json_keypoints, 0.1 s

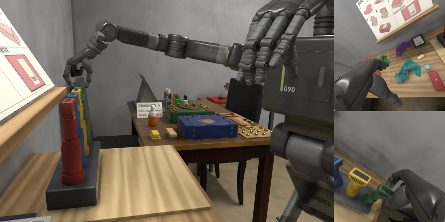R 577 -558 312, 0 0 -100, 93 -38 0, 33, tips 16 22 124, 23 71 125, 6 69 125, -10 40 66, -21 39 60. L 467 160 406, 0 0 -100, -100 0 0, 96, tips 15 12 123, 21 -106 124, 4 -106 125, -13 -107 122, -28 -104 102. Base. Camera 821 406 434, -54 -81 -22, -84 55 2
{"right": {"points": [577.6, -557.8, 431.8, 552.8, -547.4, 311.8, 602.2, -567.6, 311.7], "thumb": [15.5, 21.7, 124.1], "index": [23.4, 71.0, 125.1], "middle": [6.4, 69.3, 124.8], "ring": [-9.8, 40.0, 65.9], "little": [-21.3, 38.5, 59.6]}, "left": {"points": [467.5, 159.7, 525.7, 409.5, 159.8, 405.7, 525.5, 159.8, 405.7], "thumb": [15.1, 12.0, 123.1], "index": [21.1, -105.7, 124.2], "middle": [4.0, -106.2, 125.3], "ring": [-12.5, -106.9, 121.6], "little": [-28.1, -104.4, 102.2]}, "base": [0.0, 0.0, 0.000]}

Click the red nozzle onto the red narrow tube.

{"right": {"points": [577.7, -557.9, 422.5, 556.0, -548.8, 302.5, 599.4, -566.6, 302.5], "thumb": [15.5, 25.2, 124.1], "index": [23.4, 67.1, 125.1], "middle": [6.4, 65.4, 124.8], "ring": [-9.9, 40.1, 65.4], "little": [-20.5, 38.6, 59.0]}, "left": {"points": [467.6, 159.7, 525.7, 409.6, 159.8, 405.7, 525.6, 159.8, 405.7]}, "base": [-0.1, 0.0, 0.000]}
